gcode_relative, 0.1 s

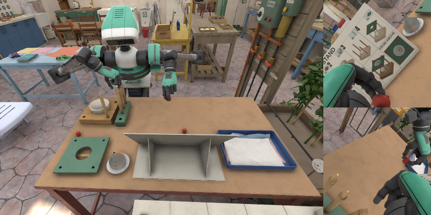R 420 -8 247, 0 -2 -100, -17 98 -1, 12, tips 15 28 124, 15 65 125, 6 44 74, -10 41 66, -21 39 60. L 467 293 200, 12 12 -99, -97 21 -10, 17, tips 15 -29 124, 24 -60 125, 6 -61 125, -10 -43 56, -22 -42 51. Base. Camera 1163 283 696, -77 -3 -63, -2 100 -3

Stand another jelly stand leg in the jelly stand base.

T1 G91 G1 X-0.3 Y0.1 Z-4.4 A0.0 B0.0 C0.0 S12.4
T2 G91 G1 X0.0 Y0.0 Z0.0 A0.0 B0.0 C0.0 S2.1
